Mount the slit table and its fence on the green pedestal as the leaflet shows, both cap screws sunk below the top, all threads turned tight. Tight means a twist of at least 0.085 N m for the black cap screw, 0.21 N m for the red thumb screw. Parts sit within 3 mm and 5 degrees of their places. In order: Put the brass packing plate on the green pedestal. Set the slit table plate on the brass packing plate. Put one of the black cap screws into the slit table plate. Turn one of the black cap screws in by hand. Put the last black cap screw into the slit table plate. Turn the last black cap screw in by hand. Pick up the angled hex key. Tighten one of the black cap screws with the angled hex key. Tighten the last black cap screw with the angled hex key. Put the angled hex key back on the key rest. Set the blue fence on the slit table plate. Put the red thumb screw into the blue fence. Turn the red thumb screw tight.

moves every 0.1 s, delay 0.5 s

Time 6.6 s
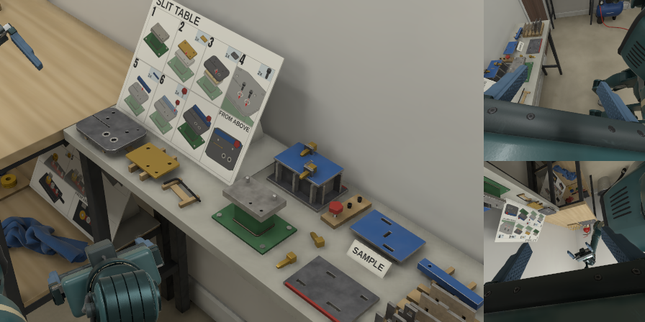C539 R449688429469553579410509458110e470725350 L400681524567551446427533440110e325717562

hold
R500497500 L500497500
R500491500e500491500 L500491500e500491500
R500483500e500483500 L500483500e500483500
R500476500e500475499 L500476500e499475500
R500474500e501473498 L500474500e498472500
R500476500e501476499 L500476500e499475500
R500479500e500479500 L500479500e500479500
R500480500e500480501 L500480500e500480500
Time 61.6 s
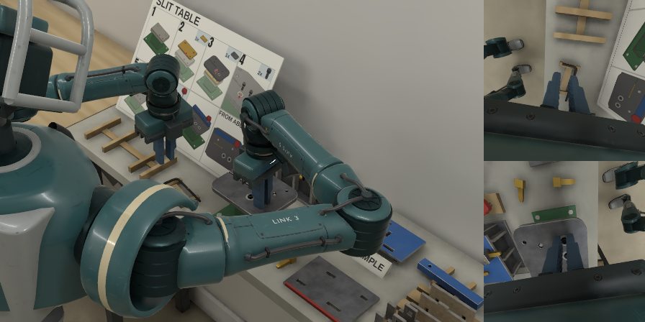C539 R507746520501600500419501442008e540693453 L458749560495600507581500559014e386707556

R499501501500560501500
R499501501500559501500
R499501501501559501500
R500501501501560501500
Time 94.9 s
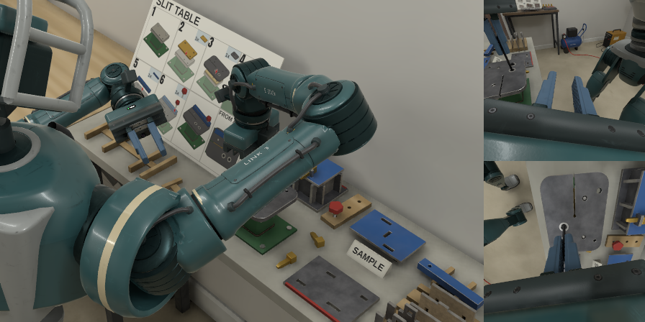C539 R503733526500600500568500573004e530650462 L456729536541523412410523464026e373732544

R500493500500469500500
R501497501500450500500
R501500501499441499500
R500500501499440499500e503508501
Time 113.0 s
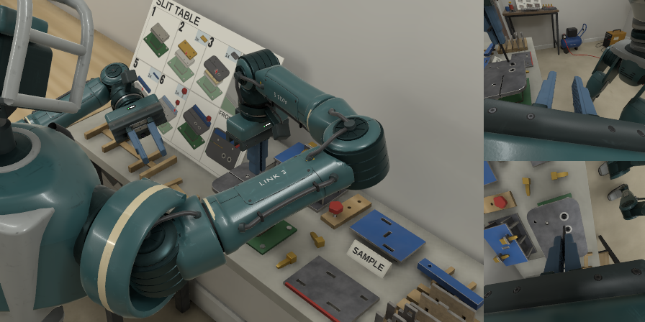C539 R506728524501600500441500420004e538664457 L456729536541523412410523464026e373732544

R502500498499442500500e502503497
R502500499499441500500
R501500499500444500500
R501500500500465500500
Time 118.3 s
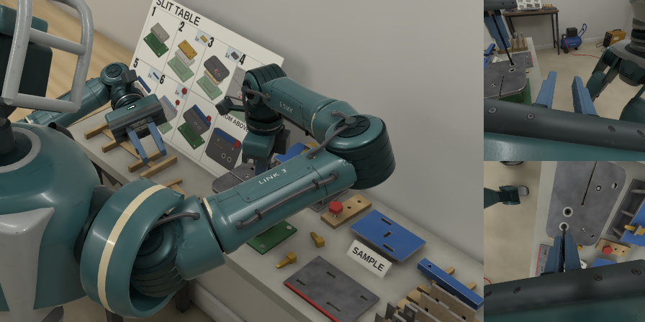C539 R508733520500600500542500591004e538660454 L456729536541523412410523464026e373732544

hold
hold
R500498500500495500500
R500494500500487500500
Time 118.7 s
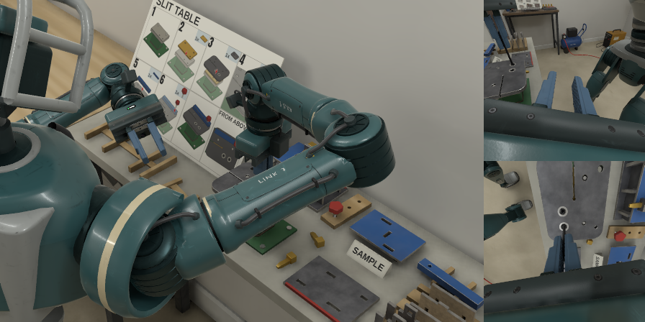C539 R508733520500600500566500575004e537659454 L456729536541523412410523464026e373732544

R500493500500469500500
R500496501501451500500
R501500501500441500500
R500500501500439500500e501503500
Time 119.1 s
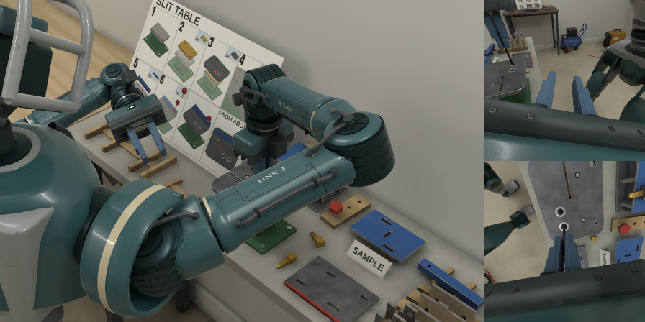C539 R508733520500600500571500571004e537659454 L456729536541523412410523464026e373732544

R500500501500439499500
R499500501501439499500
R500500501501439500500
R500500501500440500500
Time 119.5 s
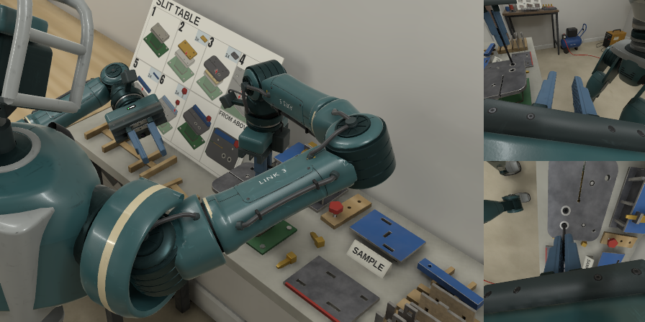C539 R508731520499600500526500597004e538661453 L456729536541523412410523464026e373732544

R499500500500439499500e501503500
R499500500501439499500
R499500500501439500500
R499501500500439500500
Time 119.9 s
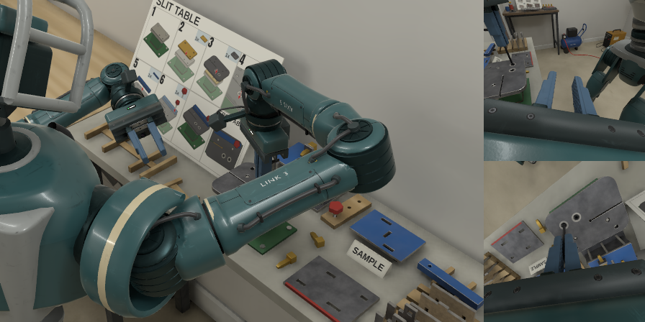C539 R508731521499600500441500581004e539663453 L456729536541523412410523464026e373732544

R499500500500439500500e500502501
R499500499500439499500
R499499499500439499500
R500500499500439500500
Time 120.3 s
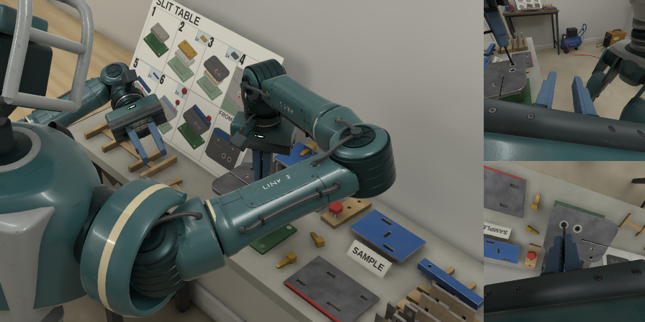C539 R507731521500600500400500507004e539665453 L456729536541523412410523464026e373732544

R500500500500440500500e501503499
R500500499500439500500
R500500499500439500500
R500500499500439500500
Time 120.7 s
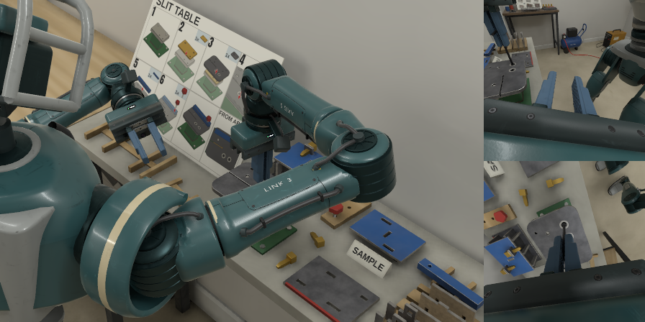C539 R507731521500600500433500426004e540667454 L456729536541523412410523464026e373732544

R501500499501439500500e501502498
R501500499501439499500
R501500499500439499500
R500500500500443499500
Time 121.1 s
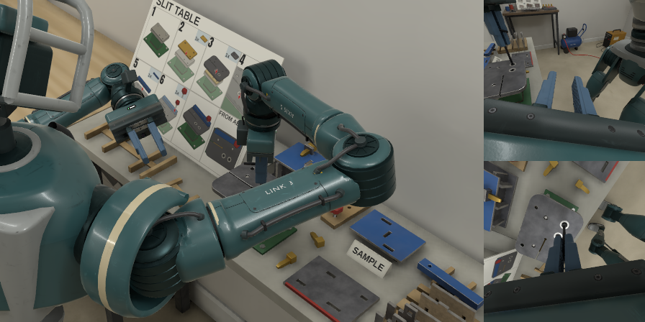C539 R507731520499600500514500401004e540669453 L456729536541523412410523464026e373732544

R500501500500463500500
R500500500500486500500e500497499
hold
hold
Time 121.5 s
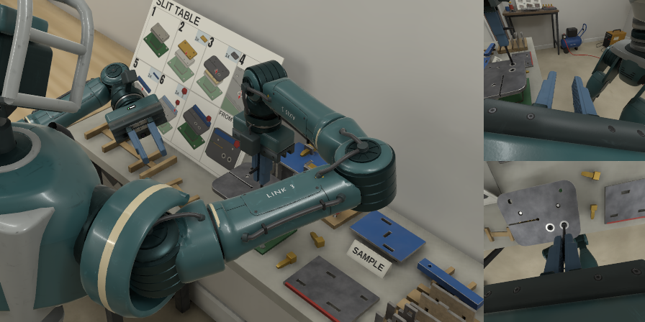C539 R507731520499600500585501448004e540670453 L456729536541523412410523464026e373732544

R500502501500500500500
R500504501
R500505501500500499500
R500505500
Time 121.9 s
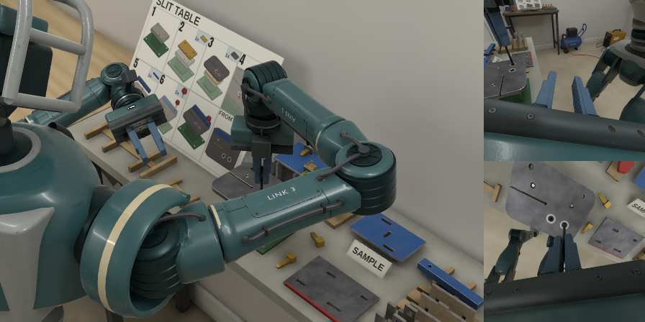C539 R507731520499600500599501489004e540670453 L456729536541523412410523464026e373732544

R500504500500505500500
R500504500500514501500
R500504501500533501500
R499501501501550500500
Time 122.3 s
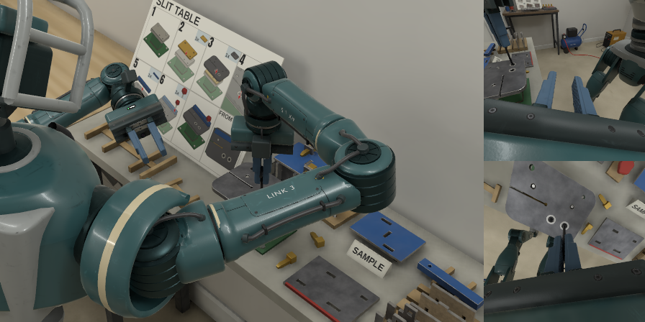C539 R507732520499600500599501489004e540671453 L456729536541523412410523464026e373732544

R499502501501559500500
R499502501501562501500e499496501
R500502502500561501500
R499502502500561501500
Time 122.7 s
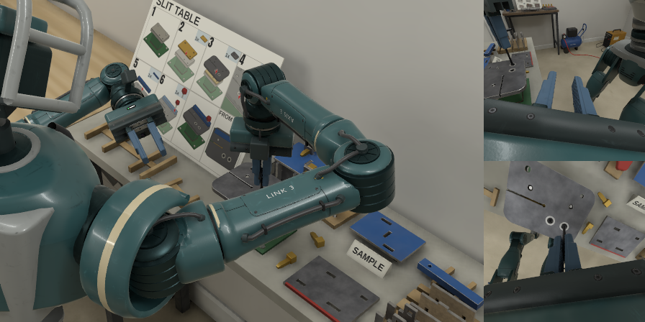C539 R507733520500600500597500475004e540671454 L456729536541523412410523464026e373732544

R500502502501561500500
R500502501501561500500e500495498
R500502502501562501500
R500502502501562501500
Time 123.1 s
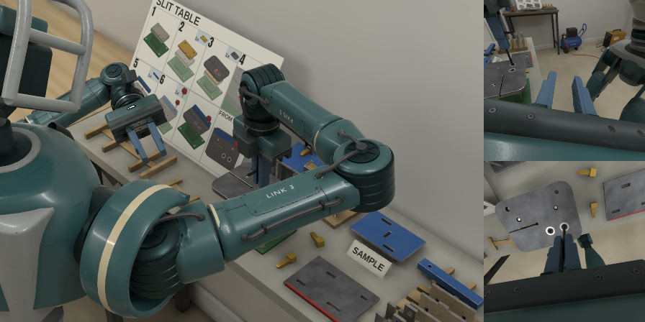C539 R507733520500600500546500411004e540669454 L456729536541523412410523464026e373732544

R500502502501562500500
R500502502501562500500
R500502502501561501500e499495500
R501502501501561501500
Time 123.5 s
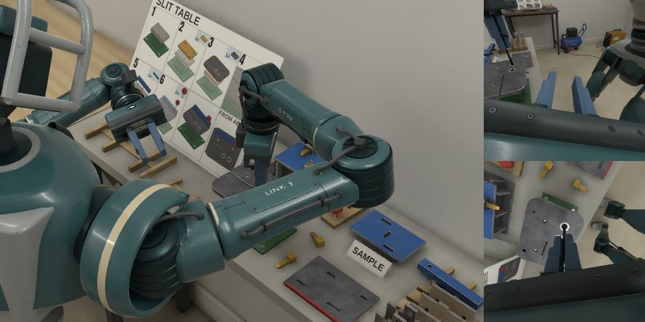C539 R507733521500600500461500408004e540668454 L456729536541523412410523464026e373732544

R501502501501561500500
R501502501501562500500
R501502501501562500500
R501502501501562500500e499494499
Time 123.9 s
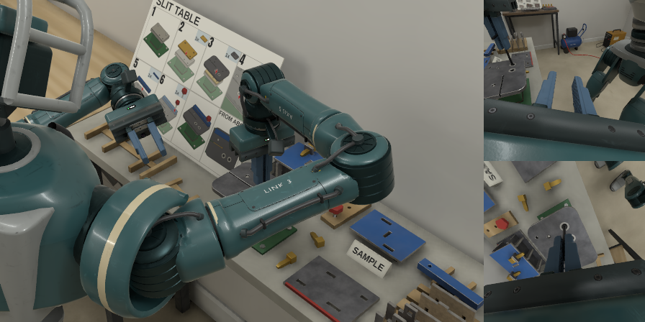C539 R507733521500600499404500473004e539667455 L456729536541523412410523464026e373732544

R501502501501561500500
R501502500501562500500
R500502500501562500500
R500502500501561501500
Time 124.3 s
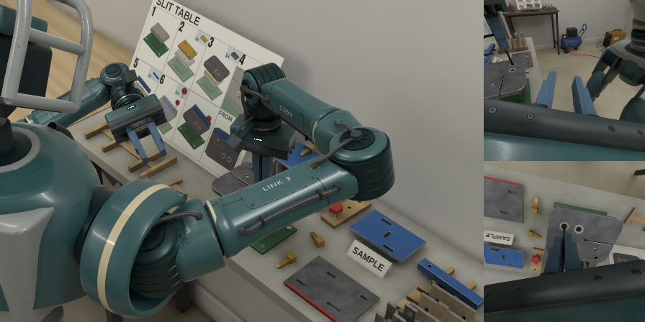C539 R508733521500600499418500557004e539666454 L456729536541523412410523464026e373732544

R500502500501562501500e499494499
R500502500501557500500
R500502500500537500500
R500502501500515500500
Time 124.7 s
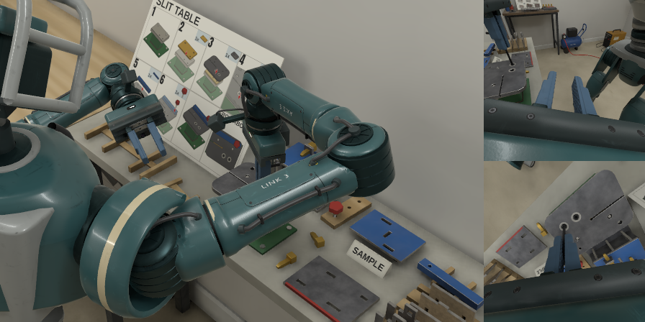C539 R508733521500600500492500600004e539663454 L456729536541523412410523464026e373732544

hold
hold
R500497500500495500500
R500493500500488500500
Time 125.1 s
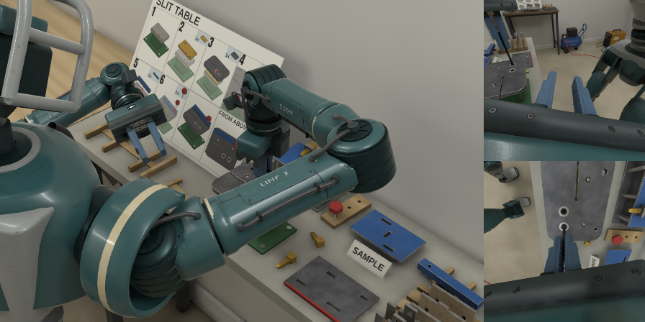C539 R508733520500600500568500574004e538661454 L456729536541523412410523464026e373732544

R500493500500469500500
R500497500500450500500
R500500501500441500500e501504500
R500500502500440500500
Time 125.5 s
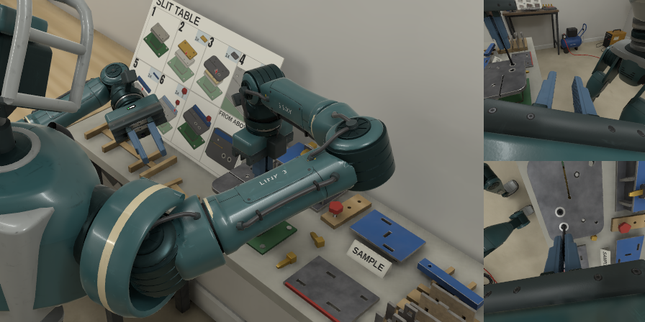C539 R508733520500600499572500570004e538661454 L456729536541523412410523464026e373732544

R500500502500439500500
R500500501500439500500
R500500500500439499500e501504500
R499500500500439499500
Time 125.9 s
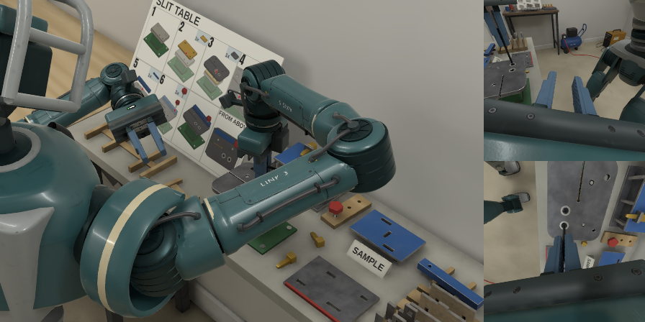C539 R508731520500600500527500596004e539662454 L456729536541523412410523464026e373732544

R499500500500438500500
R499500501499439500500e500504502
R500500501500440500500
R499500500500439500500
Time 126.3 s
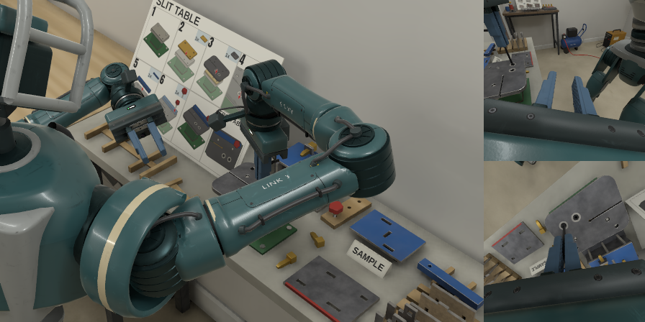C539 R508731521500600500443500582004e539665454 L456729536541523412410523464026e373732544

R499500499500439500500e501503499
R499500499500439500500
R499500499500440500500
R500500499500439500500e500503501
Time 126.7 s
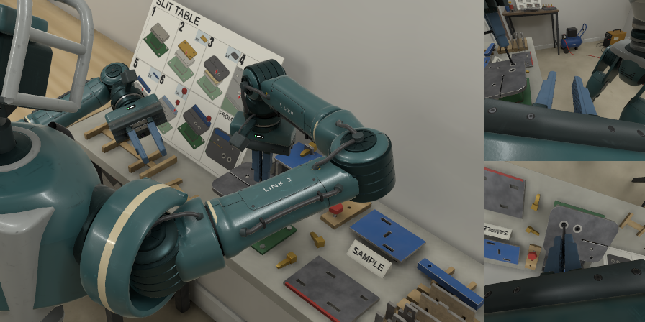C539 R507731521500600499400500507004e539666454 L456729536541523412410523464026e373732544

R500500499500439499500
R500500499500439499500
R500500499499439500500
R500500499499439500500e500501500
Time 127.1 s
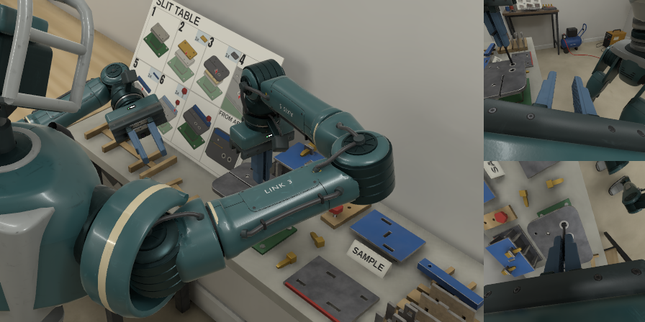C539 R507731521500600500431500428004e540668454 L456729536541523412410523464026e373732544

R500501499500439500500
R501500499500439500500
R501500499500439500500
R501500500500443500500e500501500
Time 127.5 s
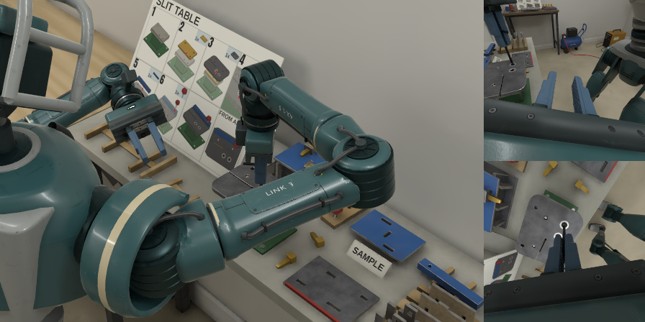C539 R507731520500600500513500401004e540670454 L456729536541523412410523464026e373732544

R500500500500464499500
R500499501500486499500
R500499500500497500500
hold
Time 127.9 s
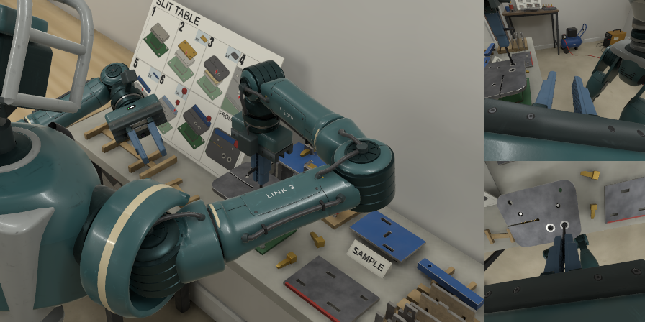C539 R507731520500600500585500447004e540671453 L456729536541523412410523464026e373732544

hold
R500503500
R500505501
R500506501
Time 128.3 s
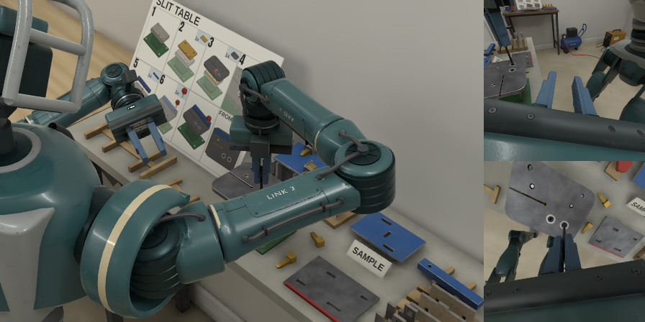C539 R507731520500600500599500488004e540671453 L456729536541523412410523464026e373732544

R500506500
R500505500500505500500
R500505500500513501500
R500503500500532501500
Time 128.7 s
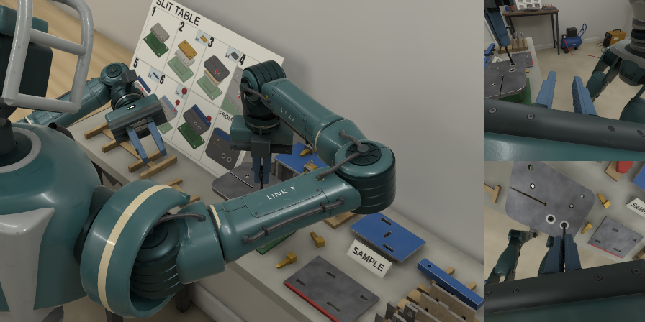C539 R507732520500600500599500488004e540671453 L456729536541523412410523464026e373732544

R499502500500550500500
R499502501500559500500
R499502501500561500500e499497502
R500502501501562501500
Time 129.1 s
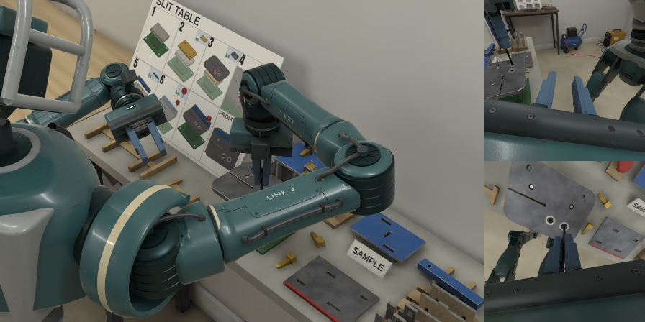C539 R507733520500600500598500483004e540672453 L456729536541523412410523464026e373732544

R500502501501561501500
R500502501500561501500e499497501
R500502502500562500500
R500502501500561500500
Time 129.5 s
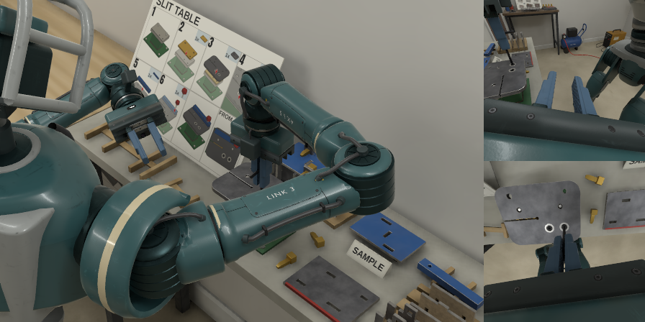C539 R507733520500600499564499423004e540671454 L456729536541523412410523464026e373732544

R500502501501562500500
R500502501501561500500e500496499
R500502501501561500500
R501502501501561501500
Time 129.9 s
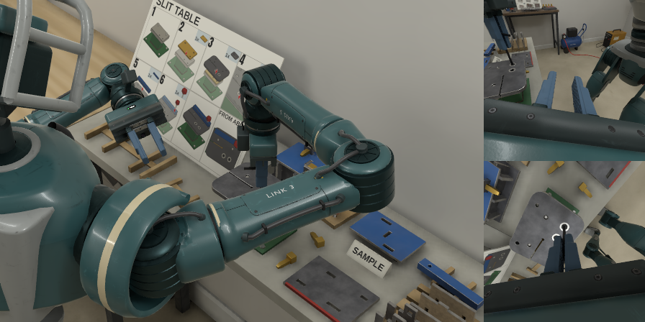C539 R507733521500600499481499402004e540670454 L456729536541523412410523464026e373732544

R501502501501561501500e499496500
R501502501500561501500
R501502501500561500500
R501502500500561500500
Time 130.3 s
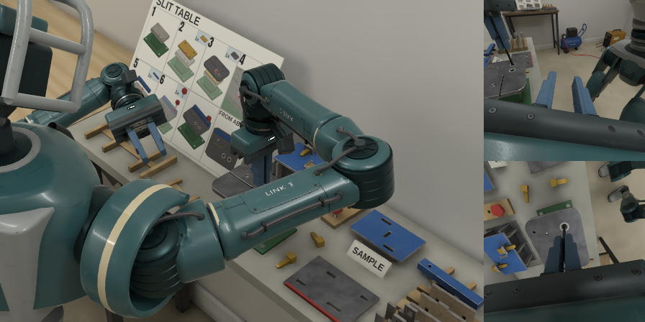C539 R507733521500600499412500453004e540668454 L456729536541523412410523464026e373731544

R501502500501561500500
R501502500501561500500e499496500
R501502500500561500500
R500503500500561500500
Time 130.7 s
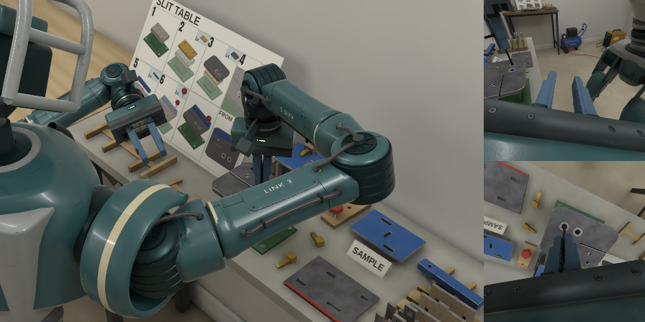C539 R508733521500600499407500538004e539667454 L456729536541523412410523464026e373732544

R500503500500562500500e499495500
R500503500500562500500
R500503500500557500500
R500503500500536500500
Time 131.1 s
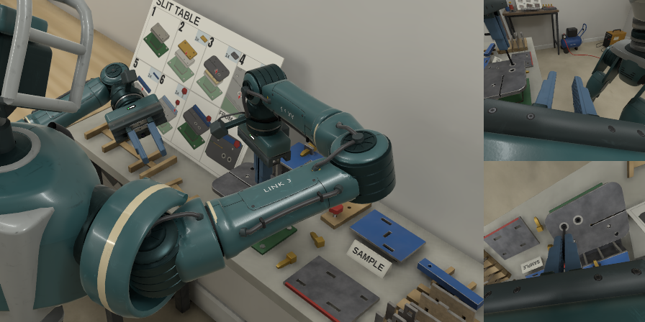C539 R508733521500600500470500595004e539666454 L456729536541523412410523464026e373732544

R500503500501514500500
hold
R500502500500501500500
hold
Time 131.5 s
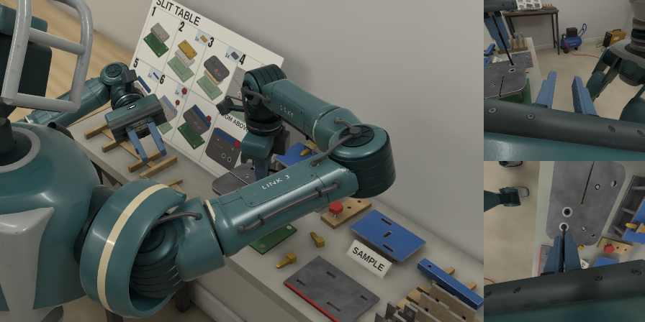C539 R508733520500600499562501578004e539664454 L456729536541523412410523464026e373732544

hold
R500498500500496500500
R500494500500488500500
R500493501500469500500
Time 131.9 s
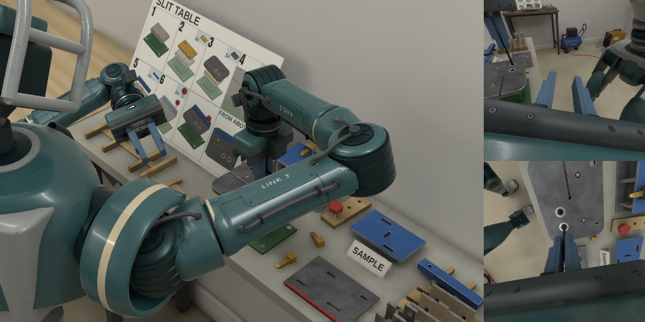C539 R508733520500600500571500570004e539663454 L456729536541523412410523464026e373732544

R500496501500450500500e500500500
R500500500500442500500e500502501
R500500501500440500500
R500500501500439500500
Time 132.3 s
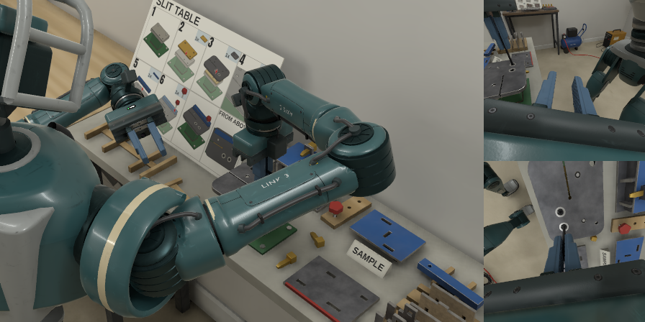C539 R508733520500600499568500573004e539663454 L456729536541523412410523464026e373732544

R500500501500439500500
R500500501500439500500e500503501
R500500501500439500500
R499500501500439500500
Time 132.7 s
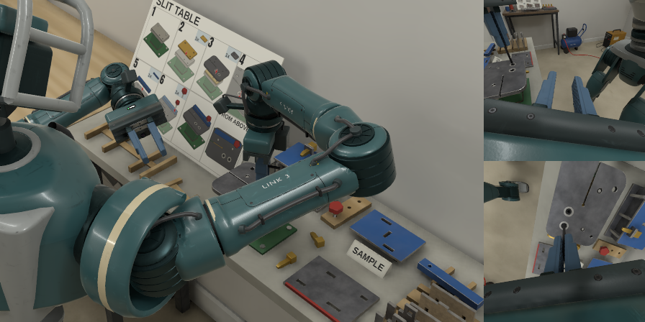C539 R508731521500600499505501600004e539664454 L456729536541523412410523464026e373732544

R499501500500440500500
R499500500500439500500e500502501
R499500499500439500500
R499500500500439500500
